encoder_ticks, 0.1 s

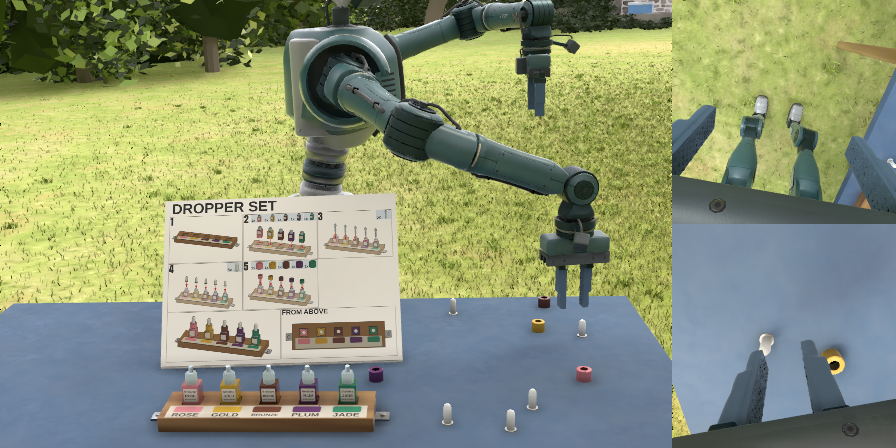R joints 65 66 -87 78 -96 69 93, 459 -457 73, 0 1 -100, -98 -18 0, 30. L joints 108 23 -94 91 -73 92 -112, 461 62 351, 0 0 -100, 0 -100 0, 110. Torso joints 476. Base. Camera 186 -1943 612, -9 96 -25, 100 8 -4
2789,2795,1064,2937,956,2835,3108,30,3278,2309,973,3084,1213,3099,771,110,476,0,0,2048

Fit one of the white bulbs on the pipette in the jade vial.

2792,2745,1049,2892,951,2819,3121,30,3278,2309,973,3084,1213,3099,772,110,476,0,0,2048
